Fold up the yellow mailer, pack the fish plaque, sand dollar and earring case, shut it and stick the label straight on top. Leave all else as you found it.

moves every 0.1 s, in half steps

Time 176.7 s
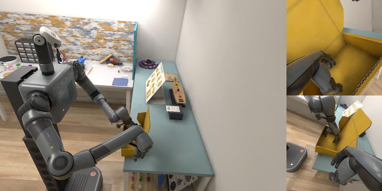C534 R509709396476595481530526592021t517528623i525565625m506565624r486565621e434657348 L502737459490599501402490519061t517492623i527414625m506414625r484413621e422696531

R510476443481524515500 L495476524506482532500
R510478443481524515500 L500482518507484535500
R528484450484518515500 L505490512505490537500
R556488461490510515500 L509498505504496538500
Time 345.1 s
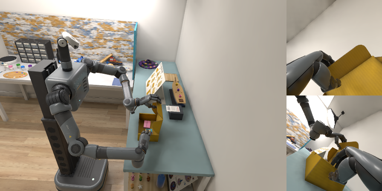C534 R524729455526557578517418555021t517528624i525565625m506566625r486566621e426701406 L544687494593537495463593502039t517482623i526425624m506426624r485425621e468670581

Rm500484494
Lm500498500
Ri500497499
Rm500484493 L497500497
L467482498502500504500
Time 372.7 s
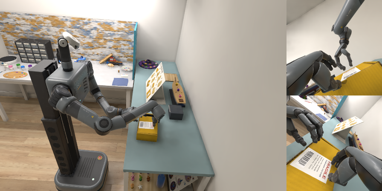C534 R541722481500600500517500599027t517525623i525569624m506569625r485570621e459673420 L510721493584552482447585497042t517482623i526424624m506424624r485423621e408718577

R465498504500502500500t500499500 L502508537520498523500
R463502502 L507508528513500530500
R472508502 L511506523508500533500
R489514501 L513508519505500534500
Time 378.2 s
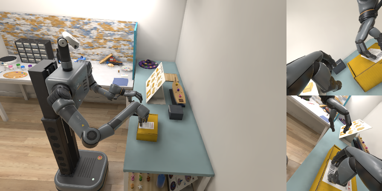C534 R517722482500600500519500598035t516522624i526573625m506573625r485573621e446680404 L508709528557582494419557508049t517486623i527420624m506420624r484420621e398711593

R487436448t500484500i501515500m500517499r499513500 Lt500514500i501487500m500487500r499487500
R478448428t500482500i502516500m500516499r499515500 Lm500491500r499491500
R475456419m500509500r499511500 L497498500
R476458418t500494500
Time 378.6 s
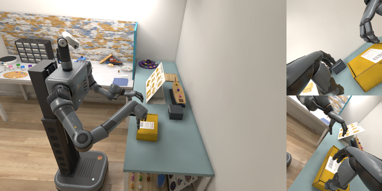C534 R512710467501600500519500598071t516503624i528590625m506591625r484590621e440674393 L508709528557582494419558508072t516498623i528409624m506409624r483409621e398711593

R476460418
R476460418r500501500e457464455
R476458418
R478460425
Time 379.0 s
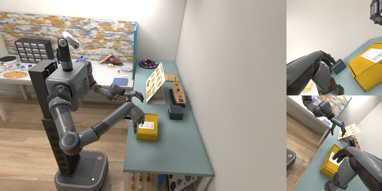C534 R507701449501600500519500598073t516502624i528591625m506591625r483591621e430667383 L508709528557582494419557508072t516498623i528409624m506409624r483409621e398711593

R486476453
hold
hold
hold
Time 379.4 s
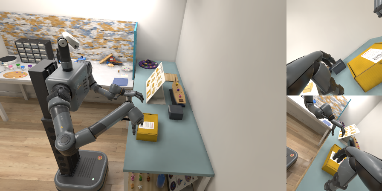C534 R506699445500600500519500598073t516502624i528591625m506591625r483591621e426665381 L508709528557582494419557508072t516498623i528409624m506409624r483409621e398711593

hold
hold
R498500499 L497498497
R500500497 L496498499
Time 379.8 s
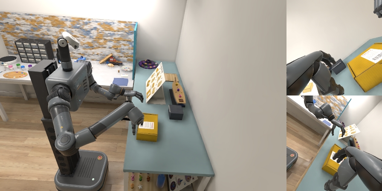C534 R506699445500600500519500598073t516502624i528591625m506591625r483591621e427665381 L507709528557582494419557508072t516498623i528409624m506409624r483409621e398711593

hold
hold
hold
hold
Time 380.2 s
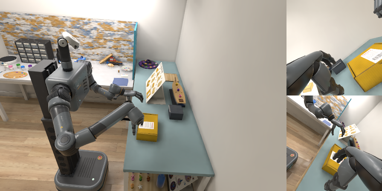C534 R506699445500600500519500598073t516502624i528591625m506591625r483591621e426665381 L507709528557582494419557508072t516498623i528409624m506409624r483409621e398711593

hold
hold
hold
hold
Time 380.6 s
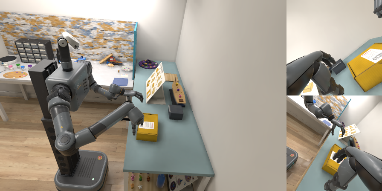C534 R506699445500600500519500598073t516502624i528591625m506591625r483591621e426665381 L507709528557582494419557508072t516498623i528409624m506409624r483409621e398711593

done
